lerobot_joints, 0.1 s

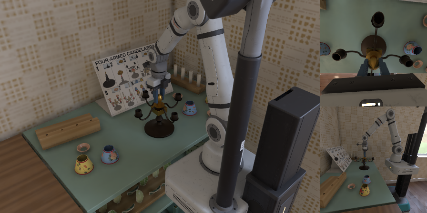R joints 6 18 122 0 40 167, 482 -47 177, 0 0 -100, 13 -99 0, 29. Torso joints 478. Base. Camera -419 694 928, 64 -53 -56, -64 -77 -1
{"j1.pos": 6.3, "j2.pos": 17.5, "j3.pos": 122.1, "j4.pos": -0.1, "j5.pos": 40.3, "j6.pos": 166.5, "grip.pos": 27, "t1.pos": 477.6, "forward.pos": 0.0, "left.pos": 0.0, "turn_left.pos": 0.0}

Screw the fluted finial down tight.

{"j1.pos": 6.2, "j2.pos": 17.6, "j3.pos": 121.9, "j4.pos": -0.1, "j5.pos": 40.4, "j6.pos": 166.4, "grip.pos": 36, "t1.pos": 477.5, "forward.pos": 0.0, "left.pos": 0.0, "turn_left.pos": 0.0}
